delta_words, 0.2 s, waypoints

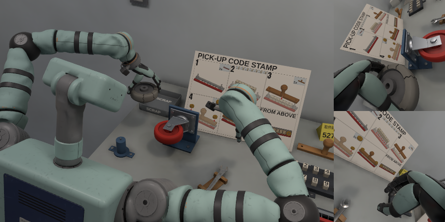R 245 639 738, 0 100 0, 70 0 72, 25, tips 13 21 105, 18 58 105, 3 58 105. L -61 653 985, -11 99 -2, -93 -11 -35, 81, tips 13 16 101, 18 -94 101, 4 -93 104. Base. Camera 1682, 2 60 80, 100 -3 0

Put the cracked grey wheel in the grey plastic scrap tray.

R right 1 down 1 away 1 cw 1 open 1t500500500i500501500m500500499 L right 38 down 21 away 106 tipaway 0t498487503i498510504m500511502 B501500500
